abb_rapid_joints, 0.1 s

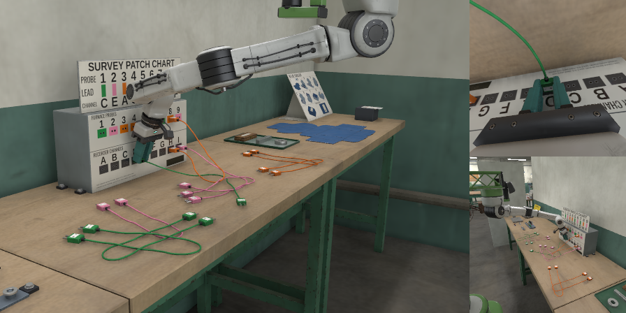R joints -43 77 100 59 -75 -55 -22, 991 96 77, 36 0 -93, -1 100 0, 24. Torso joints 532. Base. Camera -15 1195 449, 50 -83 -24, -86 -52 2
MoveAbsJ [-42.7,76.9,99.7,58.7,-75.5,-55.1,-21.7], vmax, fine, tool0;
g_MoveTo 23.7;
Set_torso [531.6];
Set_base [0.0,0.0,0.0];

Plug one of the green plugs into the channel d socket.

MoveAbsJ [-42.9,76.8,99.7,59.1,-74.5,-53.9,-22.4], vmax, fine, tool0;
g_MoveTo 0.0;
